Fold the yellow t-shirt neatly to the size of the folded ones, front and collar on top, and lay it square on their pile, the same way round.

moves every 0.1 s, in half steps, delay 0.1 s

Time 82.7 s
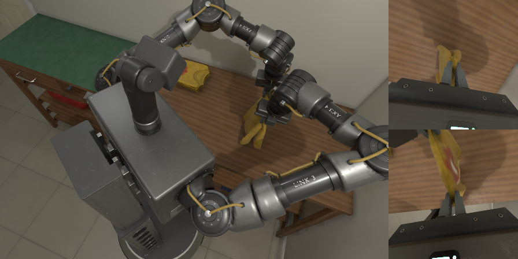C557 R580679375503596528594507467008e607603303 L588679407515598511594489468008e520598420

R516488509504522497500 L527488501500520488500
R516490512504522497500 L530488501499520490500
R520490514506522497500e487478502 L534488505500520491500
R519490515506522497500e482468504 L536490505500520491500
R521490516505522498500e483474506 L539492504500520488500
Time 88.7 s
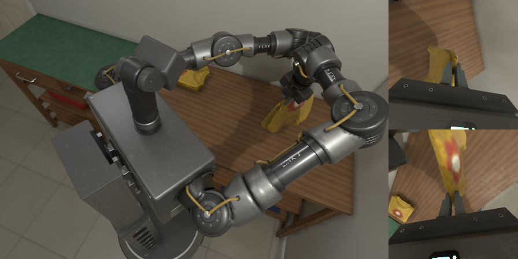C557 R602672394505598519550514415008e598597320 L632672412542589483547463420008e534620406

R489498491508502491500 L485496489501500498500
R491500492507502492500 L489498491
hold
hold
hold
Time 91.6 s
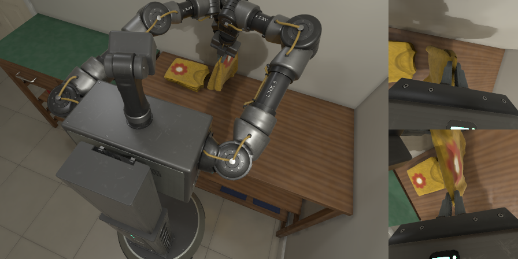C557 R539672453497597526589514457008e582597386 L554672483545589510583462459008e475614429

B500500537
L504500497 B500500526
R504498497 B500500514
R505498498 L506500497
hold
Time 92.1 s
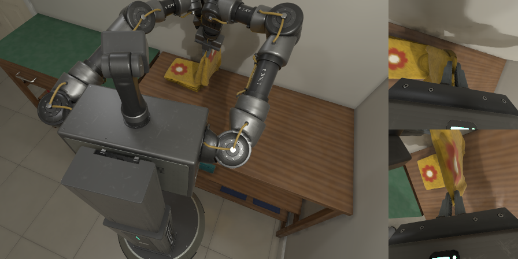C557 R525672459494597525593514467008e574597399 L536672491544589514587462468008e462614428

hold
R498500499
hold
hold
hold
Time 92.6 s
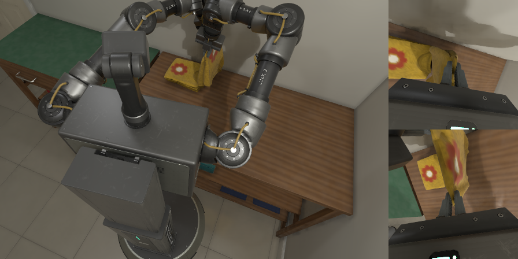C557 R525672459494597526593514466008e574597399 L537672491544589514587462468008e462614428

hold
hold
hold
hold
hold
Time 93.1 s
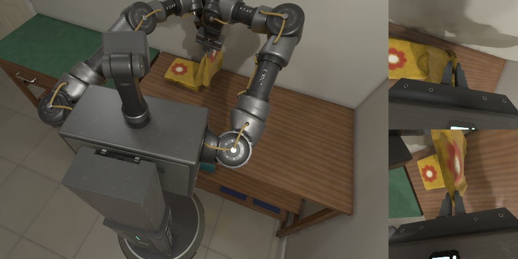C557 R525672459494597526593514466008e574597399 L537672491544589514587462468008e462614428

hold
hold
hold
hold
hold
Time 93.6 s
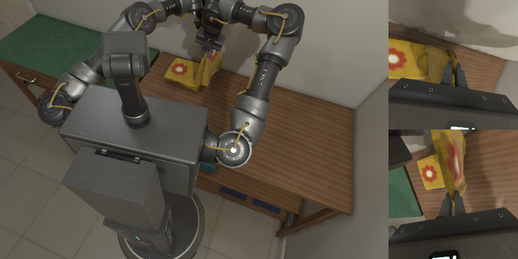C557 R526672459494596526593514466008e574597399 L537672491544589514587462468008e462614428

hold
hold
hold
hold
hold
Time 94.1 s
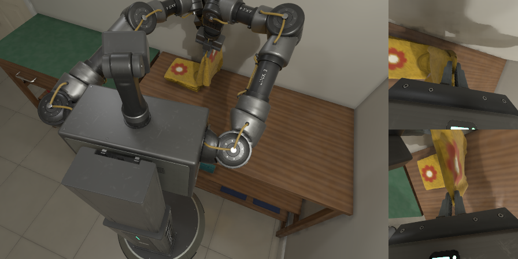C557 R526672459494596526593514466008e574597399 L537672491544589514587462468008e462614428

hold
hold
hold
hold
hold
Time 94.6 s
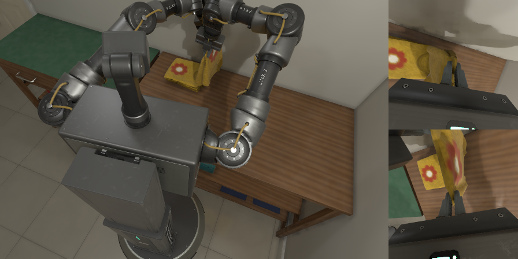C557 R526672459494596526593514466008e574597399 L537672491544589514587462468008e462614428

hold
hold
hold
hold
hold
hold
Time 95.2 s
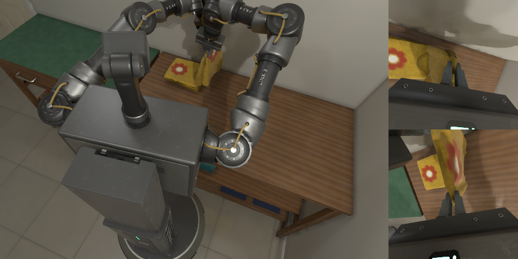C557 R526672459494596526593514466008e574597399 L537672491544589514587462468008e462614428

hold
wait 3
R503500499 L504500497
R506500497 L506500497
R515502494499500497500 L515502494499500497500
R521504491498502495500 L521504491498500495500
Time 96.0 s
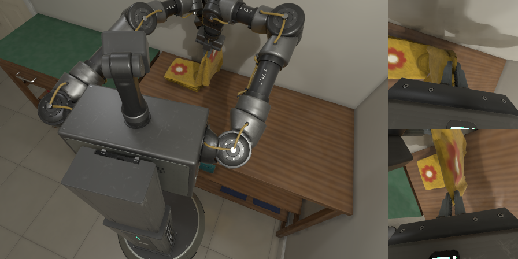C557 R526672458494597526593514466008e575597399 L538672490544589514587462468008e463615428

R525508489498502495500 L527508488498500495500
R525512489498502492500 L526512490498500495500
R521516491498502492500 L521518491498502495500
R515520494e493494501 L515522494498502495500
R505530498497500496500e491494500 L506530497498500495500
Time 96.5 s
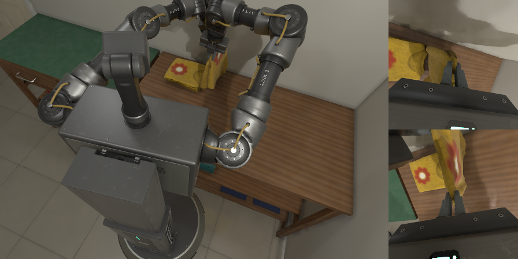C557 R532674456500597524593509465008e576597398 L544674488548587513585458468008e465618427

R500534500499500497500e493502505 L500534500
R496532500 L495532502
R492522502 L491522504502500501500
R481516505 L483514506
R472508509501500503500 L472508509501500503500
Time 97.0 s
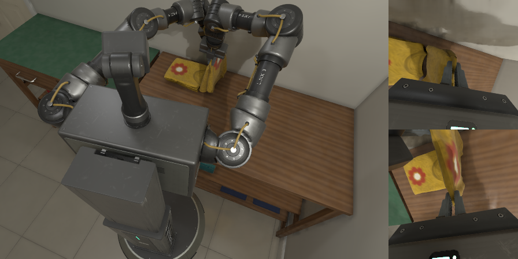C557 R532682456502597523593507464008e574598400 L544682488549586513584456468008e463620430

R461506512 L460504514
R457506515 L457506515501500503500
R459506516502500501500 L459506516
R462506515 L463508513
R465508513 L465508513499500502500
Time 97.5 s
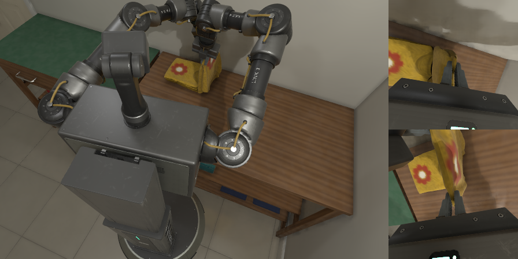C557 R522684460500597524593508464008e566600405 L534684492548587514585458468008e454618434

R467508514 L467508514501500503500
R467508514501500503500 L467508514501500503500
R468510516 L466510515501500503500
R469510515 L468510516
R469512515 L469512515501500503500
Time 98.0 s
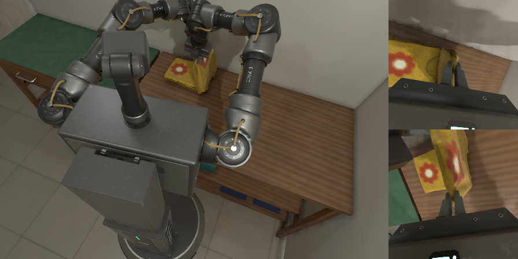C557 R515686463499597524593510464008e561602408 L527686495546588514586460467008e450617436

R470512513502500501500 L469512515
R470514513 L470514513
R472514514503500499500 L473514512
R472516514504500497500 L473516512
R473518512505500496500 L473518512503500499500
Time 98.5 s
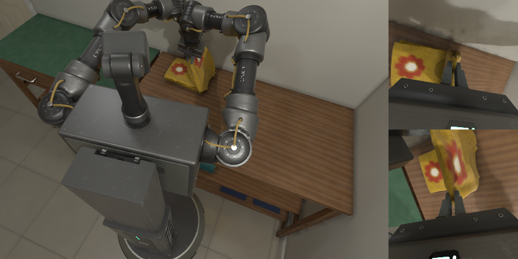C557 R507690467499597525593510464008e551606411 L519690499545588514586461467008e444619439

R473520512 L472520514
R473522512502500497500 L473522512
R473522512502500497500 L473522512500498500500
R475522511505500496500 L475522511
R475522511505500496500 L476522510
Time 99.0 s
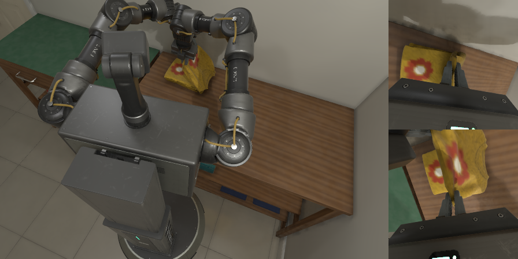C557 R501694470502596527593508464008e544609413 L513694502546588515586461467008e439620441

R478522511 L476524510503500499500
R476524510504500497500 L478524511e477526512
R478524511504500497500 L478526511
R476526510504500497500 L478526511500498500500
R479526509502500497500 L478526511
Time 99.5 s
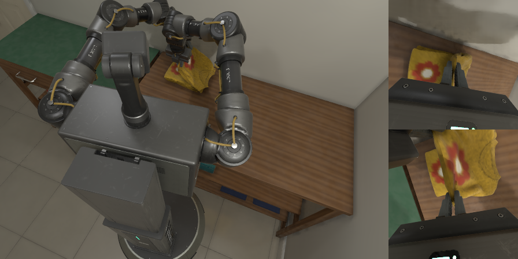C557 R494701473505595530593507464008e535615416 L506701505546587516586461467008e433626444

R479528509502500497500 L479526509
R479526509504500497500 L479528509
R479526509504500497500 L482528508503500499500
R482528508 L483526509
R484526507502500497500 L484526507
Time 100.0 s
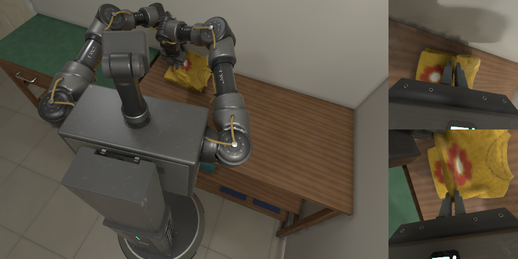C557 R489707475507594532593505464008e529620417 L502707507546587517586461467008e431629446

R488520505 L485522506
R491516504 L488518505
R494512503503500499500 L494512503
R496508500 L496508503
hold
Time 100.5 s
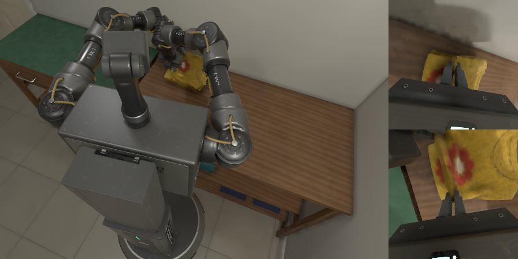C557 R487712477509594533593504464008e524624417 L499712509546587517586461467008e429633446

R500500500
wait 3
R498502499 L498502499
R497506501 L497506501
R492512502 L494512503500498500500
R488516505501500498500 L488516505
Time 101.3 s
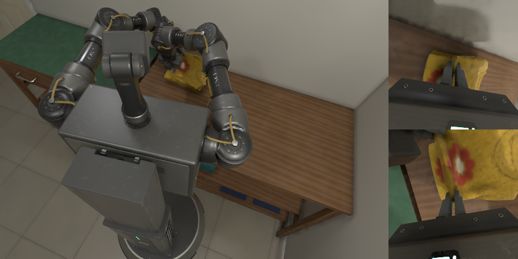C557 R486713477509594534593504464008e523625417 L498713509546587517586461467008e428633447

R485518506 L485518506
R484518505502498497500 L485520506503500499500
R485518506 L485520506
R485520506 L486520504
R485520506501500498500e479532500 L485520506500498500500
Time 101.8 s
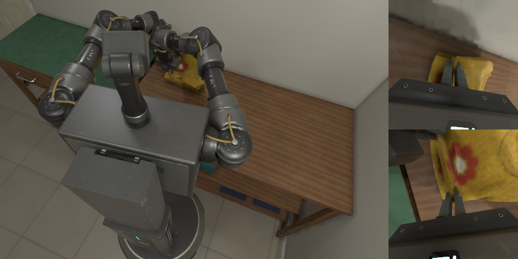C557 R482718478510593534594502465008e517630417 L495718510546587519586461467008e426637447

R486518504 L488518505e491520504
R489516503501500498500 L491514504e491520504
R494508503 L492510502e495512502
hold
R497504501
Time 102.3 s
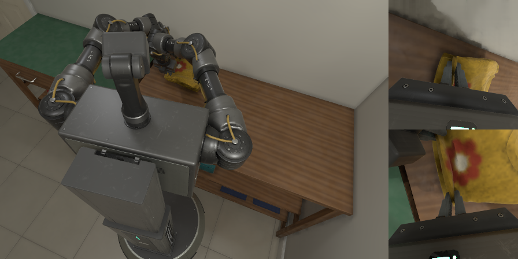C557 R480722479512593535593501465009e514635417 L493722511547586519586461468009e424640448

hold
hold
R500502500 L499500502
R502500501 L502498501
R504494500 L504494500
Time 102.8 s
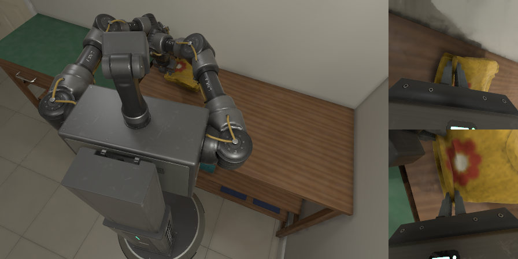C557 R480721479512593535593501465008e514634417 L492721511547586519586461468008e424640448

R505490498502500501500 L505488498
R511482497 L509482496
R515478494 L515476494
R521472491 L521472491500502500500
R525472489502500501500 L525470489
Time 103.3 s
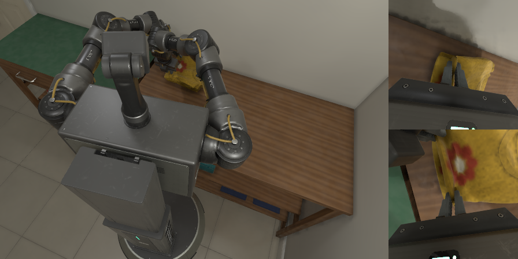C557 R482718478511593536593502465008e517631417 L495718510546587519586461468008e425638448

R529468489 L528468486497502501500
R532466488 L529468484
R532466488 L529466484496502500500
R530466487503500499500 L529466484
R530466487504500500500 L530466483496502500500
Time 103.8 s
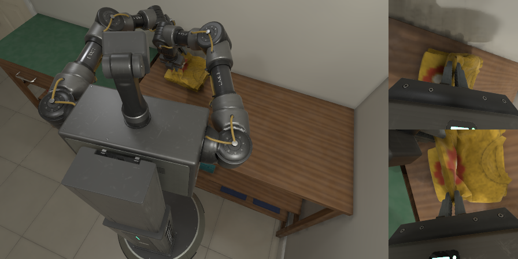C557 R490710475511592537593503465008e527624417 L501710507547587516586460467008e429633446

R530464487 L529466482496502500500
R530464487502500501500 L528464483494502499500
R529466489503500499500 L528464483494502499500
R529466489504500500500 L526466482494502499500
R528466486 L527466481496502500500
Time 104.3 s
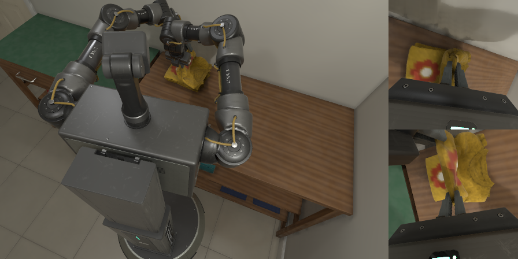C557 R497701472511591540594504465008e537617416 L508701503547587512585458468008e434629445

R531466485503500502500 L529466482496502500500
R531468485 L531466481494502499500
R532466488504500500500 L530466483494502499500
R530466487 L529466482494504499500
R530466487 L529466482496504500500
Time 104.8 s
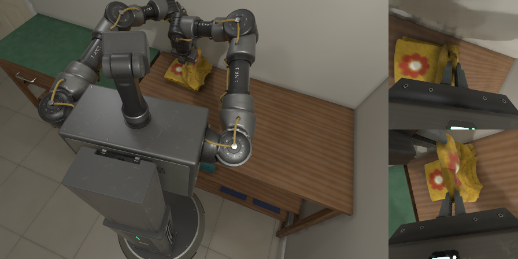C557 R505693469510590543593506465008e547610413 L516693498548587507584456468008e441625442

R530466487502500501500 L529466482496502500500
R532466488504500500500 L530466483496502500500
R533468486504502500500 L530468483495502502500
R534470485 L531470481493502501500
R534472485502500501500 L531472481494502499500
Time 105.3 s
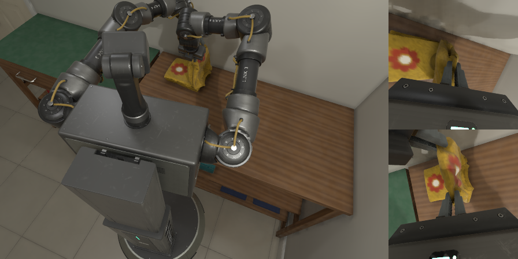C557 R512685466510588545593508465008e556604410 L523685494548588502584455468008e449622438

R536472486503500502500e538476478 L531474481496502500500
R533476486504500500500e536476477 L534474480496502500500
R536474486e531468474 L537474479496502500500
R538478485503500499500e528466470 L537476479497502498500
R537478484e530470471 L534480480497502498500
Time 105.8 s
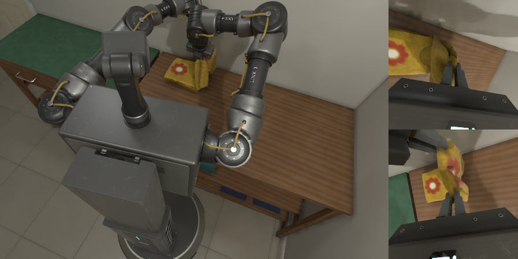C557 R521678462510587548593509465008e565598404 L531678489548588497583454469008e459622433

R534482485502500501500e533482475 L533482482496502500500e529508482
R530484487502500501500 L529484484496502500500
R526486490 L526488487
R521490491502500501500 L519490490498502499500
R516492493 L517492491498502499500e510506494
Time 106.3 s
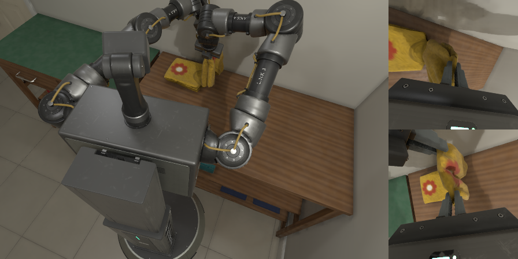C557 R529674459509586549593510465008e572594398 L539674485548587494582452469008e466623429

R512494495 L510494494e503502499
L506496497e499498502
R503498499 Le501500503
hold
L500500500
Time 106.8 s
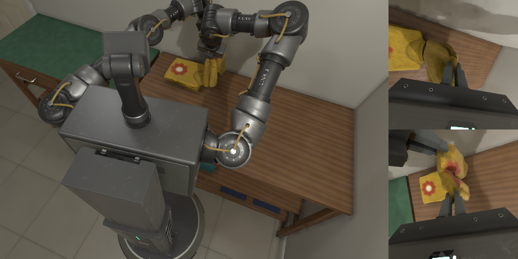C557 R531673458509586550593511465008e575593396 L541673484549587493582452469008e467624428

hold
hold
hold
hold
hold
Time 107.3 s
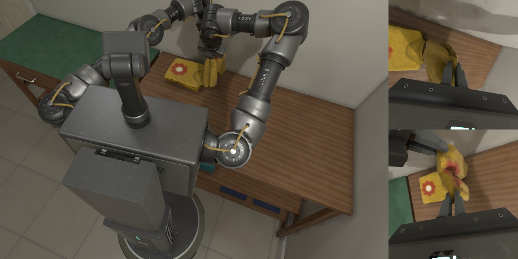C557 R531673458509586550593511465008e575593396 L541673484549587493582452469008e467624428

hold
hold
hold
hold
hold
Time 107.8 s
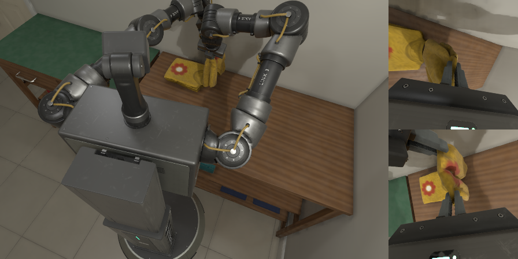C557 R531673458509586550593511465008e575593396 L541673484549587493582452469008e467624428

hold
hold
R500500496498500499500 L502500501e497500501
R499502490496500500500 L504502500e496500503
R497504485491500500500 L506504501502498501500e502502501
R497504480489500499500 L506504501e505506498
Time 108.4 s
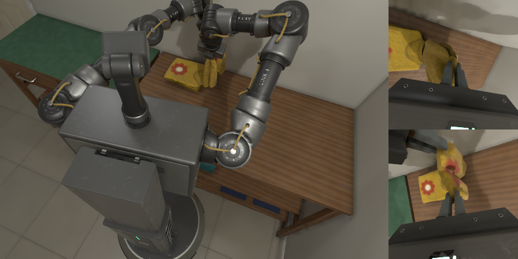C557 R531674457509587548593510465008e575593396 L542674484549587493582452469008e467624428

R498502483489500499500 L506504501e506510497
R499502486 L504502500502500501500e507508495
R499500493496500500500 Le505504498
hold
L500500500
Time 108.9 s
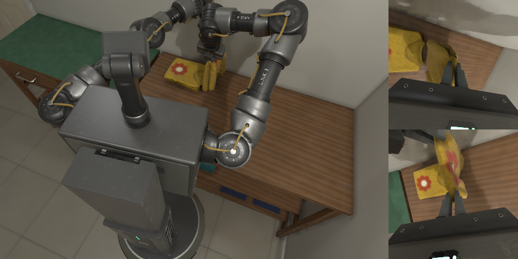C557 R531674454509590542593507464008e574592396 L543674484548588495583453468008e468626427

R498500499
hold
hold
hold
hold
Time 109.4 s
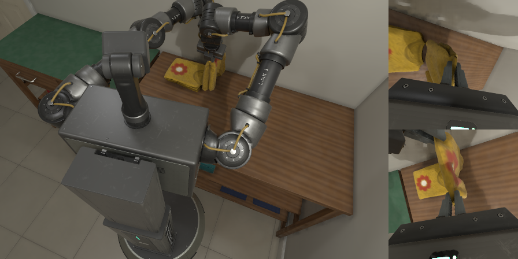C557 R531674454509590542593507464008e574592396 L543674484548588495583453469008e469626427

hold
hold
hold
hold
hold
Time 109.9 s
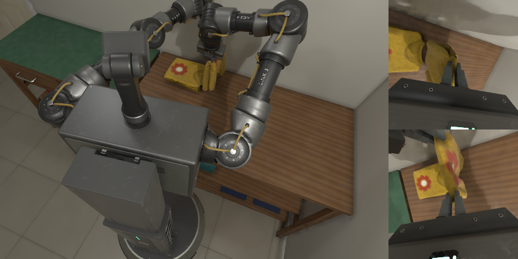C557 R531674454509590542593507464008e574592396 L543674484548588495583453468008e469626427

hold
hold
hold
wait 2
R497500496 L499500497
R495500493499502502500 L498500492500502500500
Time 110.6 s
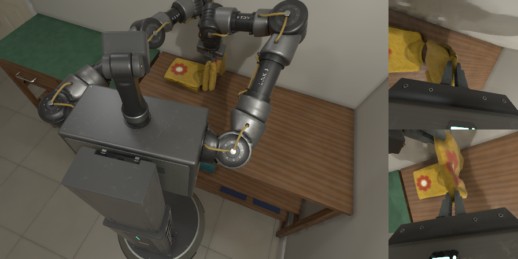C557 R531674454509590542593507464008e574592396 L543674484548588495583453469008e469626427

R492498486498504503500 L497500485500504500500
R488498480497506505500 L497498477499508502500
R484500471496508507500 L494498467499510502500
R481500464496510507500 L494498458499514502500
R479500460495512509500 L493498452499516502500
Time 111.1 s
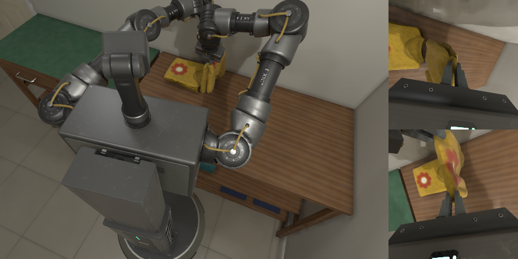C557 R528675449508592540591510460008e574592396 L542675479547588492581454464008e465620428

R476500457494514510500 L490498448497516501500
R476500452493514512500 L491498447497516501500
R475500454493514512500 L492500445499516502500
R475500454494514510500e497488494 L492500445499518502500
R475500454494514510500 L492498445499518502500
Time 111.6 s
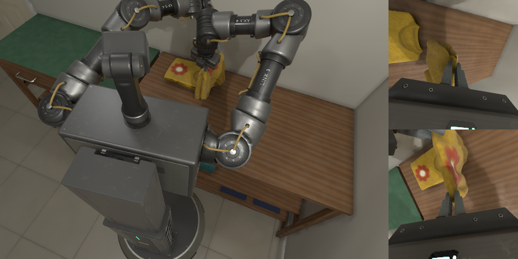C557 R522675437503594534584516448008e574590395 L540674465544589484575454452008e457609429

R474498453494514510500 L491498447497518501500
R474500453493514512500 L491498447497516501500
R475500458493512512500 L491500451497516501500
R479500463494512510500 L492500454499514502500
R484500468495510509500 L494500462499512502500
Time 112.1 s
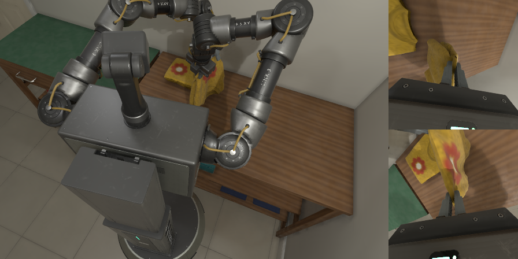C557 R516675427498595530576521439008e574589394 L538674453541589477569454444008e453604429

R487500474497508505500 L494500469499510502500
R489498482498504503500 L496500479499508502500
R492498489498502503500 L498500487
hold
hold
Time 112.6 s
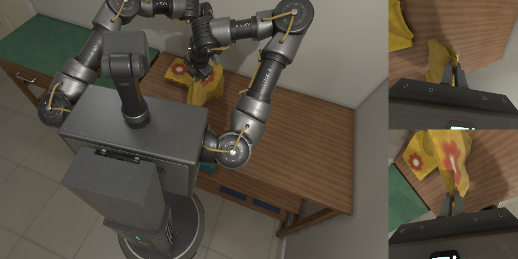C557 R514674422496596528572523434008e574588393 L537675448538589475566455440008e452602429

L500498500
hold
R498500499500502500500
hold
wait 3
B500500498
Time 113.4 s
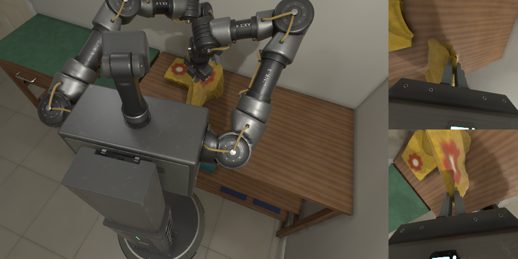C557 R514674422496596528571523434008e574588393 L537674448538589475566455440008e452602429

B500500492
B500500484
B500500474
L504500497 B500500466
R504500497 B500500458
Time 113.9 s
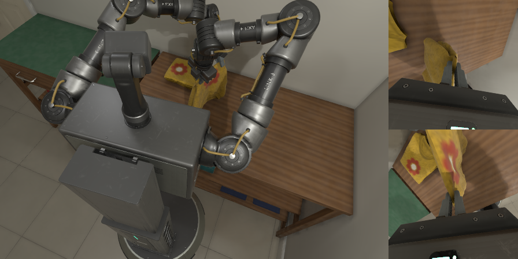C557 R519674420497596528567522430008e577588389 L544674444536589472562455436008e456602429

L504500497500502500500 B500500451
B500500444
B500500438
B500500432
R501498498 B500500428
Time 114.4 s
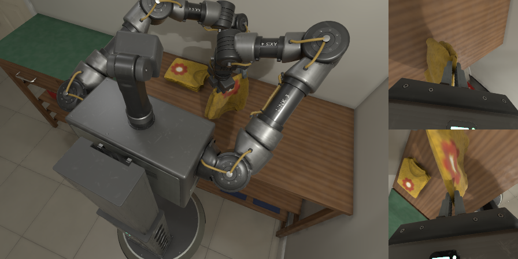C557 R538675408503596528552522417008e588588367 L568674426530589465547455424008e478602430

B500500425
B500500421
B500500419
L499498497 B500500417
B500500418
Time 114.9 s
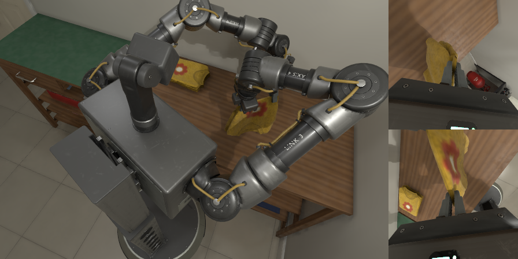C557 R562674381512596526522523405008e596588323 L596675389517589458520455413008e515602421

B500500418
B500500420
B500500422
B500500427
B500500431
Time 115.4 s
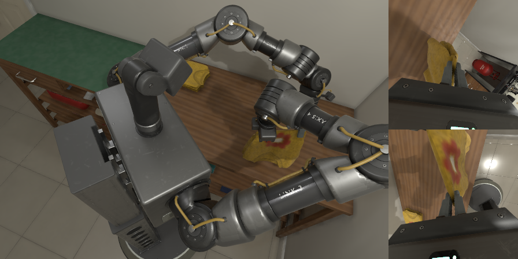C557 R575674354518596522496523403008e593588293 L609674353505589455496455411008e537602407

B500500436
L499500502 B500500443
B500500449
R499500502 B500500458
L500498504 B500500464
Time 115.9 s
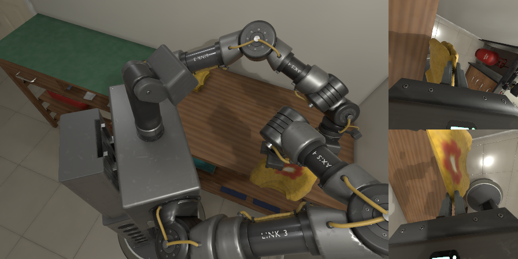C557 R579674329523596517474523406008e581588263 L612675320494589455476455414008e557602387

B500500472
B500500482
B500500490
R500500504 L500500504
hold
